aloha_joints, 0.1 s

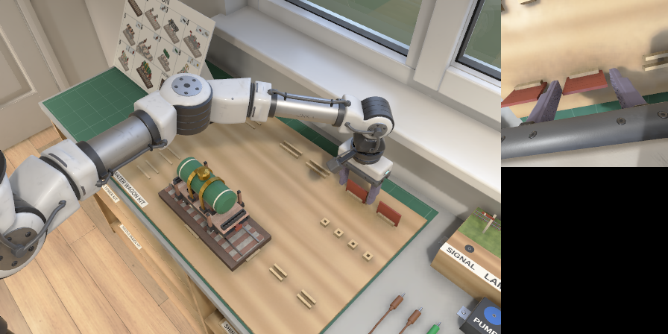R joints -5 86 101 58 -93 -79 -44, 837 -269 41, 0 0 -100, 16 99 0, 70. Torso joints 643. Base. Camera 236 -476 817, 49 44 -75, 62 -78 -5
[-0.083, 1.507, 1.763, 1.020, -1.618, -1.377, -0.777, 0.64, 0.643, 0.000, 0.000, 0.000]

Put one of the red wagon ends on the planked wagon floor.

[-0.083, 1.507, 1.763, 1.020, -1.618, -1.377, -0.777, 0.47, 0.643, 0.000, 0.000, 0.000]
